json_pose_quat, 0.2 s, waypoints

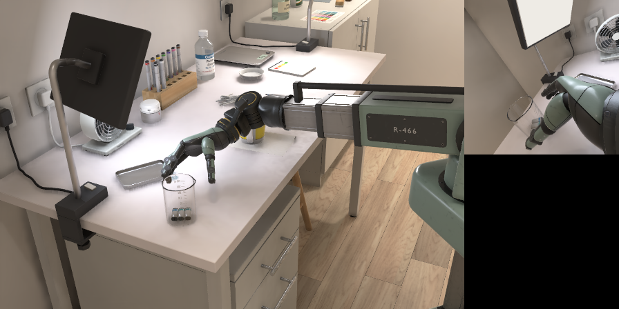R 577 -300 78, 43 75 -50, 87 -50 0, 93, tips 15 -7 125, 21 101 126, 4 102 126, -12 102 122. Camera 760 698 687, -24 -84 -48, -96 29 -3
{"arm": {"position": [0.577, -0.300, 0.078], "rotation": [0.250, -0.750, -0.432, -0.434], "gripper": 0.093, "thumb": [0.015, -0.007, 0.125], "index": [0.021, 0.101, 0.126], "middle": [0.004, 0.102, 0.126], "ring": [-0.012, 0.102, 0.122]}}

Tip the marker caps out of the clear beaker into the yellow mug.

{"arm": {"position": [0.595, -0.273, 0.064], "rotation": [0.250, -0.750, -0.432, -0.435], "gripper": 0.089, "thumb": [0.015, -0.006, 0.125], "index": [0.021, 0.102, 0.126], "middle": [0.003, 0.102, 0.126], "ring": [-0.012, 0.101, 0.122]}}
